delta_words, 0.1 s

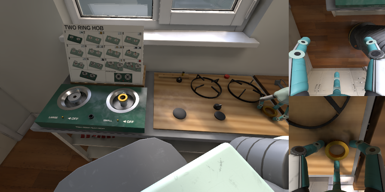R 650 534 367, 0 100 0, 83 0 -56, 74, tips 0 -45 146, 39 22 146, -39 22 146. L -504 274 121, 0 100 0, 90 0 43, 142, tips 0 82 147, 71 -41 147, -71 -41 147. Base. Head -25 49. Camera 560, 0 75 66, 100 0 0

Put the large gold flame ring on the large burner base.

R down 3 away 1 tipaway 0 open 1t500500500i500501500m500500500 L right 0 tipaway 0 B500500500
